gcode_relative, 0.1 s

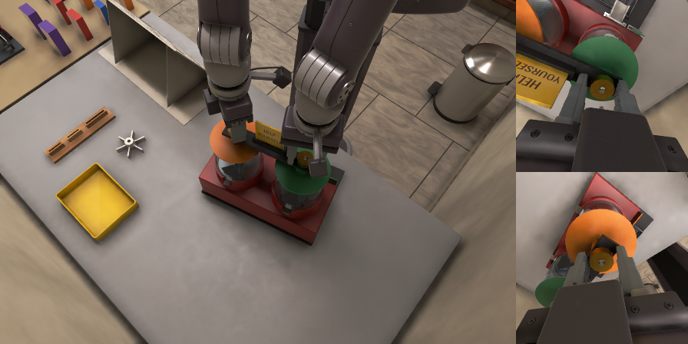R 401 -154 1082, -1 0 -100, -83 -56 1, 39. L 432 -5 1082, 0 0 -100, -7 100 0, 39. Base. Camera 756 -5 1667, -42 -12 -90, -27 96 0

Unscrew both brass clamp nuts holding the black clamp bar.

T1 G91 G1 X0.2 Y0.4 Z-0.1 A0.0 B0.0 C0.0 S21.2
T2 G91 G1 X0.0 Y0.0 Z0.0 A0.0 B0.0 C0.0 S21.2
